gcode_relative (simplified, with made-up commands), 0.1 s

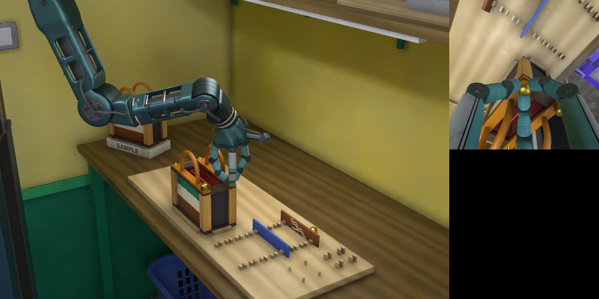R 499 -81 161, 0 -1 -100, -88 -48 0, 12, tips 0 -14 151, 13 8 152, -13 7 151. Base. Camera 332 -1420 813, 10 91 -39, 99 -12 -1

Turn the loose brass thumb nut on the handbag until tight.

G91 G1 X0.0 Y0.0 Z0.0 A0.0 B0.0 C0.0 S1.5
M100 (thumb) 0.0 -13.0 10.2
M100 (index) 15.3 8.2 16.8
M100 (middle) -13.9 7.9 15.7
